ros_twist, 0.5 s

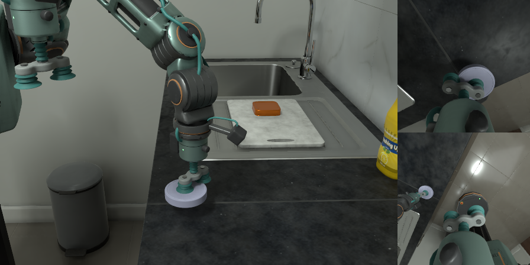R 533 23 1164, 0 0 -100, 0 -100 0, 40. L 563 263 912, 1 0 -100, 0 -100 0, 0. Camera 1021 -206 1325, -62 66 -42, 73 69 0

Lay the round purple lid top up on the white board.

right_twist: {linear: {x: 0.000, y: 0.000, z: 0.000}, angular: {x: 0.00, y: 0.00, z: 0.00}}
right_gripper: {position: 0.040}
left_twist: {linear: {x: 0.001, y: 0.001, z: 0.007}, angular: {x: 0.00, y: 0.00, z: 0.00}}
left_gripper: {position: 0.000}
